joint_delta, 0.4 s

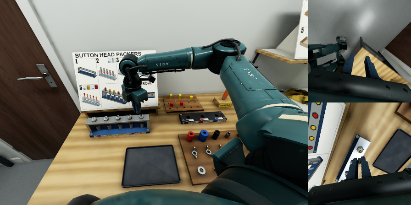R joints 104 39 -104 99 -81 84 -46, 469 -167 143, 0 -2 -100, -97 -25 1, 10. L joints 143 77 -123 125 -71 99 -44, 329 329 238, 1 1 -100, 100 0 1, 29. Torso joints 373. Base. Head -30 39. Camera 103 -43 492, 67 -39 -63, -51 -86 0

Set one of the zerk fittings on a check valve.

R465351535360495509001496 L499500499500499499500500 B500500500
